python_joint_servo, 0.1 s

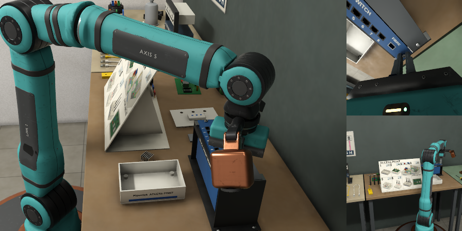R joints -4 -1 96 0 85 82, 645 38 151, 0 0 -100, 98 20 0, 9. Base. Camera 847 -574 660, -43 74 -51, 85 53 5
arm.servo_j([-0.063, -0.023, 1.673, 0.003, 1.485, 1.430])
arm.gripper.move(0.009)
base.move(0.000, 0.000, 0.000)

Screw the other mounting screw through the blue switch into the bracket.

arm.servo_j([-0.063, -0.019, 1.667, 0.000, 1.495, 1.998])
arm.gripper.move(0.000)
